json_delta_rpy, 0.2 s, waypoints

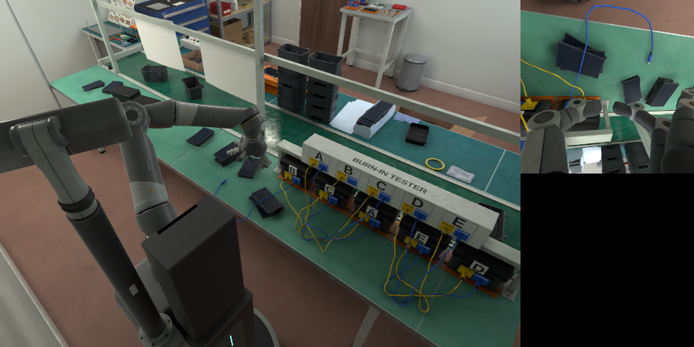R 219 -533 973, 16 -22 -96, 98 9 15, 16, tips 0 -21 158, 30 123 159, 0 19 160, -30 125 157. Base. Camera -519 213 1868, 51 -53 -68, -74 -67 -3

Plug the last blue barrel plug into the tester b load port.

{"arm": {"position": {"x": 50.0, "y": 15.0, "z": -26.1}, "rotation": {"roll": -1.7, "pitch": 1.1, "yaw": -0.5}, "thumb": {"thumb_x": 0.0, "thumb_y": 0.2, "thumb_z": 0.5}, "index": {"index_x": 0.0, "index_y": 2.9, "index_z": -2.7}, "middle": {"middle_x": 0.0, "middle_y": 0.7, "middle_z": 0.0}, "ring": {"ring_x": 0.0, "ring_y": 0.0, "ring_z": 0.1}}}
